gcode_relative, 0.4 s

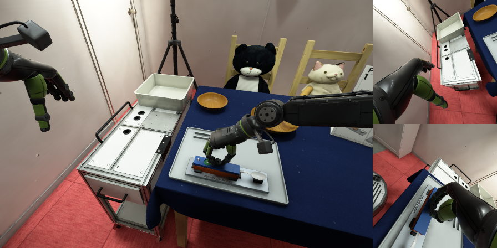R 443 -156 74, -1 1 -100, 34 94 0, 19, tips 15 30 124, 24 64 125, 6 64 124, -10 42 56, -22 42 51. L 461 242 295, 0 0 -100, -100 0 0, 96, tips 15 12 123, 21 -106 124, 4 -106 125, -13 -107 122, -28 -104 102. Base. Camera 106 -11 516, 77 -9 -63, -12 -99 0

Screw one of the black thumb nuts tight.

T1 G91 G1 X-0.5 Y0.5 Z-0.5 A-0.3 B0.0 C-16.4 S4.2
T2 G91 G1 X0.3 Y-0.1 Z-0.1
